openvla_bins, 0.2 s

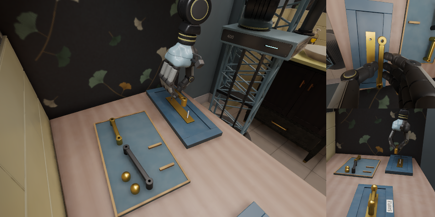R 49 -77 645, -15 81 56, -89 14 -44, 8, tips 0 -16 175, 30 14 178, 0 14 178, -30 15 178. Base. Camera 461, 5 -79 -61

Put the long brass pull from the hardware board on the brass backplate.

134 134 138 130 129 127 0 128 128 128 128 128 128 128 128 128 128 128 128 128 128 128
